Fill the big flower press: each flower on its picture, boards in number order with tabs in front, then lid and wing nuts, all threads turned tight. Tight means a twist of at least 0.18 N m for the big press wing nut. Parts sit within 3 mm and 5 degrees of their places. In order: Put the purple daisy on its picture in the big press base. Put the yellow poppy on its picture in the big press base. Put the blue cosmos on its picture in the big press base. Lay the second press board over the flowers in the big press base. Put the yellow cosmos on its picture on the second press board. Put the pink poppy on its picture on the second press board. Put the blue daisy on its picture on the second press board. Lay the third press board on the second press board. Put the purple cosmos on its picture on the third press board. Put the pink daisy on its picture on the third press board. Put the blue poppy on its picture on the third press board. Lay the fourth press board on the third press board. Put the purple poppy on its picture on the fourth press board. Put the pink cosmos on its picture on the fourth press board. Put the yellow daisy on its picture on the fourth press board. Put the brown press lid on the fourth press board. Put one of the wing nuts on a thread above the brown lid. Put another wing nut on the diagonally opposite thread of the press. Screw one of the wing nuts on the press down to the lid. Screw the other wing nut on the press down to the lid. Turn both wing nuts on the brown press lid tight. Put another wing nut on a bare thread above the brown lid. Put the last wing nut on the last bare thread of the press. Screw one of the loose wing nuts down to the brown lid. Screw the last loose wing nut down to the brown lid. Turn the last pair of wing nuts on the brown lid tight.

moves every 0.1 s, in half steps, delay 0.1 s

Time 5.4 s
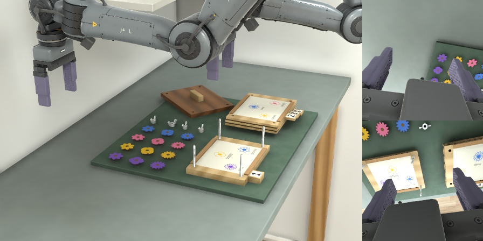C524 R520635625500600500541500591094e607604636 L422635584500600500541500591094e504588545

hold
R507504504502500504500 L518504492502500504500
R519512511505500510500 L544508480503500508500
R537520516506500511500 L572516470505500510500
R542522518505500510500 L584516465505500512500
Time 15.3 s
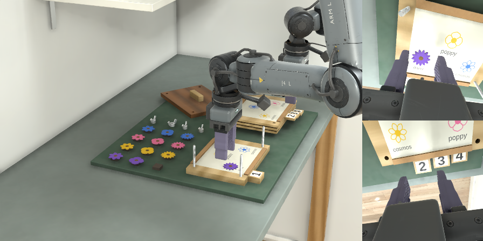C524 R572660641500600500541500591047e660586646 L520668580499600500540500592044e573599508

L421470540500506500500
L416492539500508500500
L415508540500508500500
L418518540500508500500
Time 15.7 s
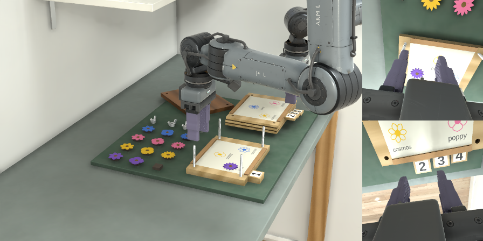C524 R572660641500600500541500591047e660586646 L500662589500600500546500589047e561604525

L418524540500508500500
L418528537500506500500
L420528537502506501500
L432524533502506501500
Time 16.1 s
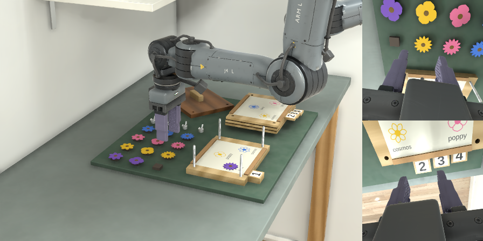C524 R572660641500600500541500591047e660586646 L484667597501600500550500587047e551604536

L445518527
L470510514
L492504503
hold
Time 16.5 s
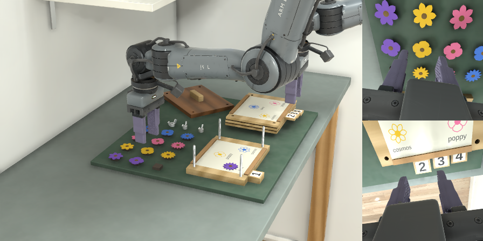C524 R572660641500600500541500591047e660586646 L472671603500600500552500585047e541602545

hold
L500518500500502500500
L501536498
L501538498
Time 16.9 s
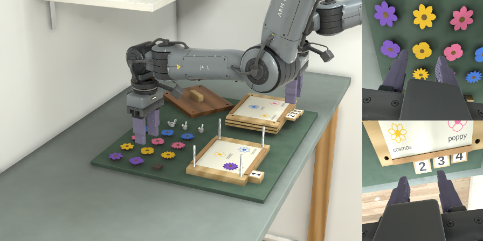C524 R572660641500600500541500591047e660586646 L473673602500600500553500585047e540601545

L500532500
L500520500
L500510500
L500504500
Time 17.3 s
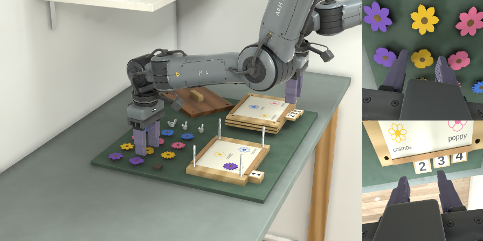C524 R572660641500600500541500591047e660586646 L473680602500600500553500585047e539601546

hold
hold
L500500500500500500486
hold
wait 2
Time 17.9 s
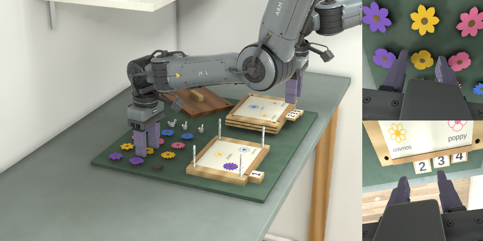C524 R572660641500600500541500591047e660586646 L473680602500600500553500585045e539601546

hold
hold
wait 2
L518478497500498500500
L538458493500494500500
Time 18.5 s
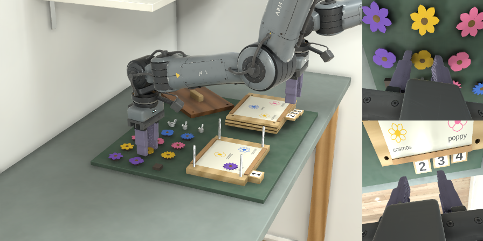C524 R572660641500600500541500591047e660586646 L474678602500600500553500585035e541602545

L564464487500488500500
L583474484500484500500
L594480483500484500500
L595480482498484499500
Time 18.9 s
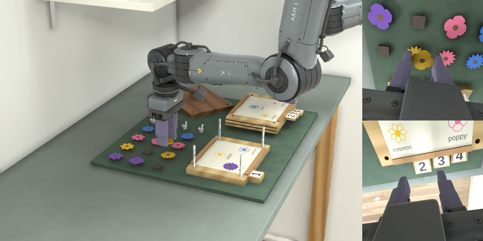C524 R572660641500600500541500591047e660586646 L491671599500600501543500590035e554604535

L592480482498484499500
L591482483500484500500
L583484484500484500500
L570486486498486499500
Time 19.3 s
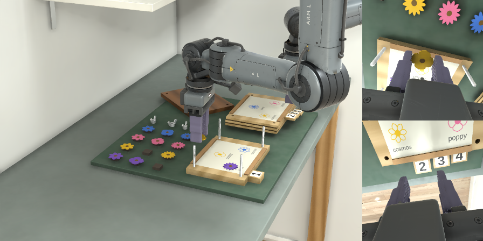C524 R572660641500600500541500591047e660586646 L511667595500600500532500595035e562604522

L549490492
L531494495500498500500
L518498497
L510500498
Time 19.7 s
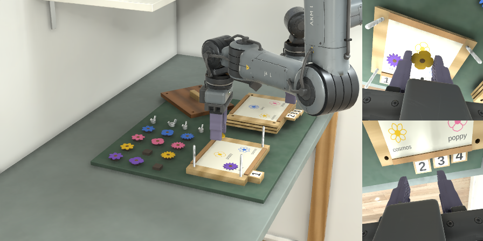C524 R572660641500600500541500591047e660586646 L519665594500600500528500596035e563603516

hold
hold
hold
L500526500501498498500
L500550500
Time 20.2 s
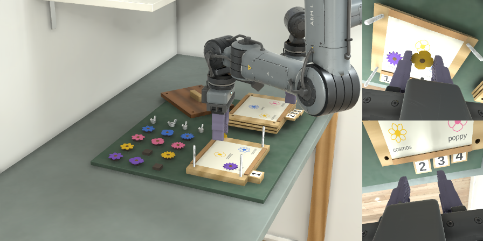C524 R572660641500600500541500591047e660586646 L519666594500600500528500596035e565603517

L503556500
L500546500
L500528500
L500512500499500502509
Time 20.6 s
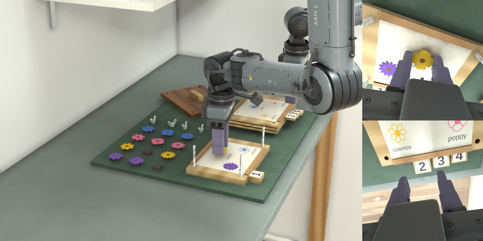C524 R572660641500600500541500591047e660586646 L519676594500600500528500596035e567603519

hold
L498502499
hold
hold
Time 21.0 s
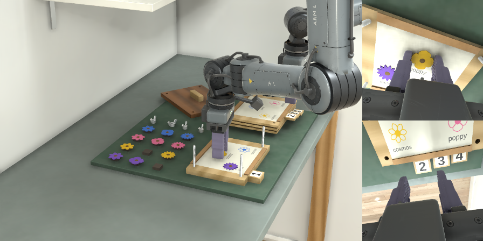C524 R572660641500600500541500591047e660586646 L519678594500600500528500596043e566603519

hold
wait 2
L491476508500502500500
L479458519500504500503
L455468540500508500500
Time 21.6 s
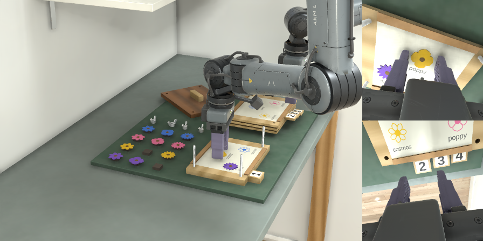C524 R572660641500600500541500591047e660586646 L518675595500600500529500596044e564603520

L437490557501512498500
L428498565501514498500
L427498563500514500503
L427496563499514502500
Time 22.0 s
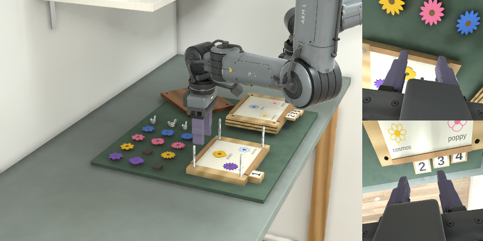C524 R572660641500600500541500591047e660586646 L506672605501600500536500593047e557604532

L427496563502514501500
L427498563502514501500
L428498562500514500500
L427496563500512500500
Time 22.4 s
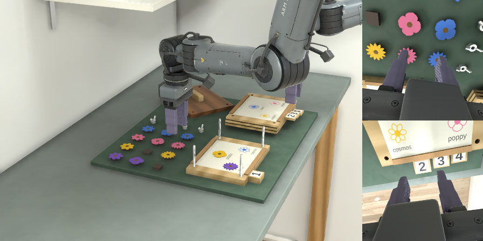C524 R572660641500600500541500591047e660586646 L488672621500600500547500588047e540600553

L431496562502512501500
L440498554502510501500
L453498542500506500500
L473498522
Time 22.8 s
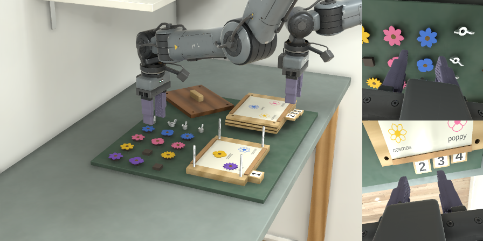C524 R572660641500600500541500591047e660586646 L473671634500600500554500584047e527590568

L492500506
hold
hold
L500518500
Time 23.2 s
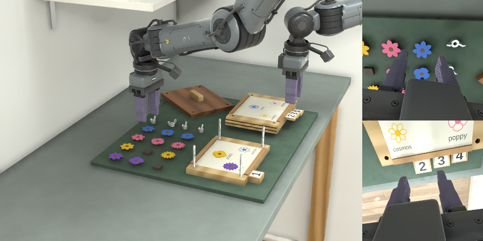C524 R572660641500600500541500591047e660586646 L471671636500600500555500584047e526588569

L501536498
L501538498
L500532500
L500520500
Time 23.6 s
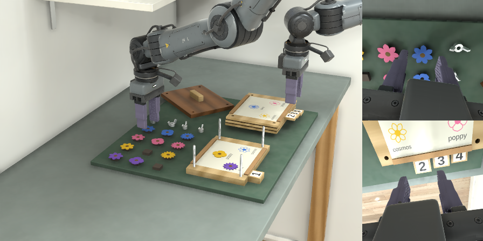C524 R572660641500600500541500591047e660586646 L471677636500600500554500584047e524586571

L499510502
hold
hold
L501500498500500500486
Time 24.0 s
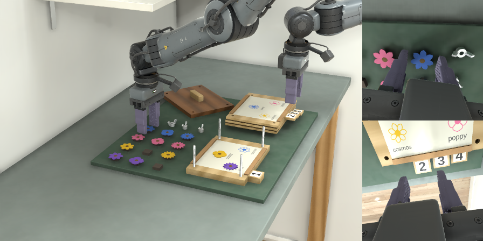C524 R572660641500600500541500591047e660586646 L471680636500600500554500584047e523584573

hold
L500500500
hold
hold
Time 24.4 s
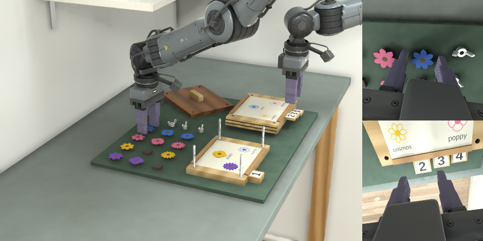C524 R572660641500600500541500591047e660586646 L471680636500600500554500584035e523585573

hold
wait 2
L515476492500498500500
L533452481500494500500
L561456466500490500500e564562426
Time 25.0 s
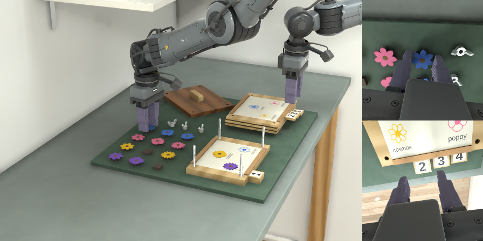C524 R572660641500600500541500591047e660586646 L473676635500600500553500585035e529591567

L578464456500490500500e568556419
L587468451500488500500
L589470452498486499500
L587472451498488499500
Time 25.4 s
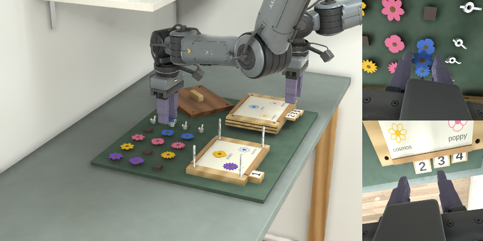C524 R572660641500600500541500591047e660586646 L490668625499600501546500589035e544601550

L586472450500488500500
L589476450498486499500
L590480451498486499500
L587490451500488500500
